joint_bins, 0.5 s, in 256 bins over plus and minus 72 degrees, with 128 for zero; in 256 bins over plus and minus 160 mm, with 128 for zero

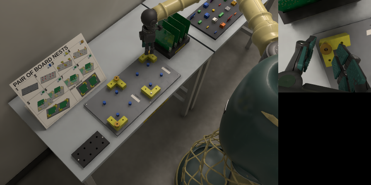R joints 88 62 83 112 -94 -81 14, 675 -319 71, 0 1 -100, -60 80 1, 46. Torso joints 718. Base. Camera 323 640 1317, 20 -46 -86, -92 -39 0

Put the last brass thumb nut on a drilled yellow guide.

126 126 133 106 130 126 131 105 132 128 128 128
